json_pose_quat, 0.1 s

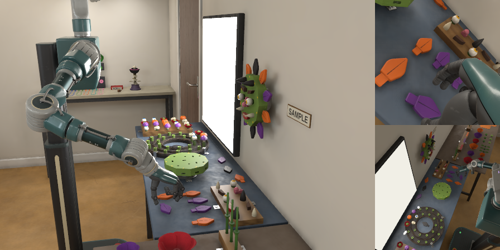R 334 -514 42, 0 1 -100, 97 23 0, 56, tips 15 12 125, 24 83 125, 6 84 125, -10 40 65, -21 39 59. Base. Camera 217 -1596 626, 17 94 -28, 98 -18 -1
{"arm": {"position": [0.334, -0.514, 0.042], "rotation": [0.001, -0.619, -0.785, -0.003], "gripper": 0.056, "thumb": [0.015, 0.012, 0.125], "index": [0.024, 0.083, 0.125], "middle": [0.006, 0.084, 0.125], "ring": [-0.010, 0.040, 0.065], "little": [-0.021, 0.039, 0.059]}, "base": [0.000, 0.000, 0.000]}

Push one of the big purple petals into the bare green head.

{"arm": {"position": [0.333, -0.520, 0.030], "rotation": [0.000, -0.616, -0.787, -0.001], "gripper": 0.062, "thumb": [0.015, 0.008, 0.125], "index": [0.024, 0.085, 0.125], "middle": [0.006, 0.085, 0.125], "ring": [-0.010, 0.040, 0.066]}}
